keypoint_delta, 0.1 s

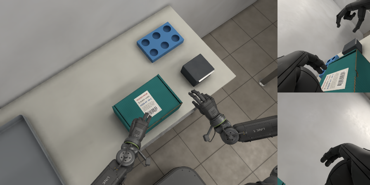R 232 933 304, -52 47 71, -31 -88 35, 53, tips 12 6 104, 20 72 105, 5 72 105, -8 34 55, -18 32 50. L 32 965 202, 19 86 47, -33 50 -80, 52, tips 13 -7 105, 20 -72 105, 5 -72 105, -8 -34 56, -18 -33 50. Base. Camera 1139, 0 94 33, 100 -1 0

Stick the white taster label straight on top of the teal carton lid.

R500500500499496502502504499t500500500i500500500r500500500l500500500 L472477446499503496502499504t500500500i500500500m500500500r500500500l500500500 B500500500
